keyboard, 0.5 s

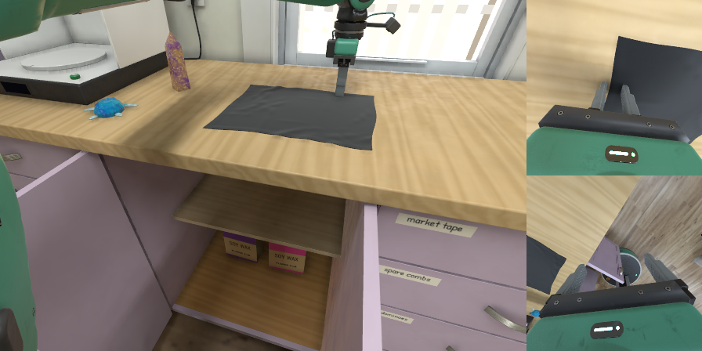R 373 -23 201, 0 100 0, 47 0 -89, 110. L 193 240 672, 0 100 -1, -30 -1 -95, 27. Camera 1133, -1 61 80, 100 2 0

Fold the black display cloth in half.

L> a3 s9 x19
